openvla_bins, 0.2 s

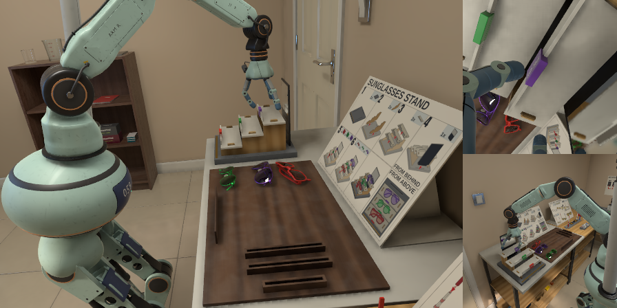R 104 -177 1163, 8 93 37, 100 -9 0, 127, tips 0 -26 146, 82 47 140, -82 47 140. Base. Camera 473, -9 -91 -40

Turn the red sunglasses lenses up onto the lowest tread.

122 109 112 130 146 134 228 128 128 128 128 128 128 128 128 128 128 128 128
